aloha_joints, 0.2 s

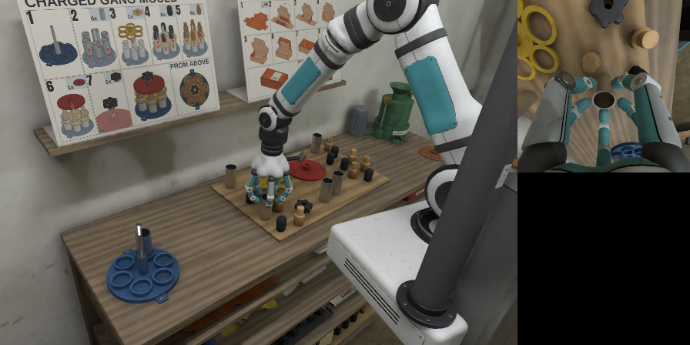R joints -21 29 115 0 35 -101, 501 174 85, 0 0 -100, -54 84 0, 48, tips 0 -32 146, 30 -9 146, 19 26 146, -19 26 146, -30 -10 146. Torso joints 740. Base. Camera -305 629 723, 76 -40 -52, -42 -90 7
[-0.375, 0.512, 2.015, 0.001, 0.612, -1.768, 0.30, 0.000, -0.032, 0.146, 0.030, -0.009, 0.146, 0.019, 0.026, 0.146, -0.019, 0.026, 0.146, -0.030, -0.010, 0.146, 0.740, 0.000, 0.000, 0.000]

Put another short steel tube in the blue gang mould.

[-0.376, 0.514, 2.016, 0.000, 0.609, -1.766, 0.28, 0.000, -0.029, 0.146, 0.028, -0.008, 0.146, 0.017, 0.024, 0.146, -0.018, 0.023, 0.146, -0.027, -0.009, 0.146, 0.740, 0.000, 0.000, 0.000]
